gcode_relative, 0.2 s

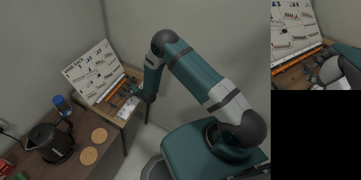R 566 211 78, 24 59 -77, 93 -36 1, 10, tips 15 29 125, 16 65 126, 7 43 74. Base. Camera -9 342 878, 59 -20 -79, -32 -95 0

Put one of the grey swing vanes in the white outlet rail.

G91 G1 X-5.3 Y39.5 Z0.0 A3.5 B-1.2 C2.0 S11.0
